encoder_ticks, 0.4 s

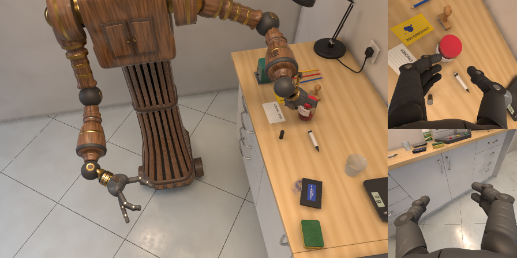R joints 11 0 70 75 -58 4, 616 -48 28, 48 82 -31, 85 -52 -6, 85, tips 0 -57 145, 23 46 147, 0 46 147, -23 102 129. L joints -8 63 100 30 -108 -122, 356 661 149, -28 55 -79, 64 71 28, 52, tips 0 40 145, 23 -29 147, 0 -30 147, -23 -30 147. Torso joints 917. Camera 1206 167 1165, -62 2 -79, 12 99 -7
2176,2051,2842,2900,1384,2092,85,0,-57,145,23,46,147,0,46,147,-23,102,129,1961,2769,3185,2393,816,657,52,0,40,145,23,-29,147,0,-30,147,-23,-30,147,917

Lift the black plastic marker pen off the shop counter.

2182,2065,2845,2938,1331,2243,53,0,-42,144,23,26,147,0,27,147,-23,102,129,1996,2760,3140,2419,847,912,38,0,30,145,23,-27,147,0,-27,147,-23,-27,147,917
